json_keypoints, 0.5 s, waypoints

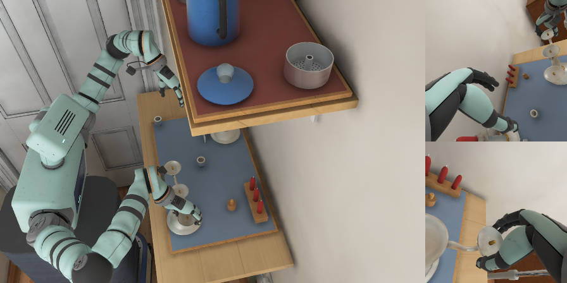R 494 -172 208, 2 0 -100, 91 -41 2, 56, tips 13 6 104, 20 75 105, 5 73 105. L 466 165 394, -1 0 -100, -82 57 0, 68, tips 13 1 104, 20 -79 105, 5 -79 105. Base. Camera 571 -737 1273, 1 63 -78, 100 -5 -3
{"right": {"points": [492.0, -172.2, 327.8, 459.7, -156.9, 207.2, 528.7, -187.8, 208.5], "thumb": [12.9, 5.6, 104.4], "index": [19.8, 74.6, 105.5], "middle": [5.4, 73.2, 105.5]}, "left": {"points": [466.2, 165.7, 513.6, 429.4, 190.1, 393.8, 501.6, 140.6, 393.5], "thumb": [12.6, 0.8, 104.5], "index": [19.8, -79.1, 105.4], "middle": [5.4, -79.4, 105.5]}, "base": [0.0, 0.0, 0.000]}

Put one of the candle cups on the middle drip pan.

{"right": {"points": [502.2, -186.2, 368.1, 464.5, -168.5, 247.4, 544.2, -204.2, 248.8], "thumb": [12.9, -0.7, 104.4], "index": [19.8, 79.1, 105.5], "middle": [5.4, 79.6, 105.5]}, "left": {"points": [466.1, 166.0, 513.6, 429.5, 190.3, 393.7, 501.4, 140.9, 393.5], "thumb": [12.6, 0.9, 104.5], "index": [19.7, -79.3, 105.4], "middle": [5.4, -80.1, 105.5]}, "base": [0.0, -0.2, 0.000]}
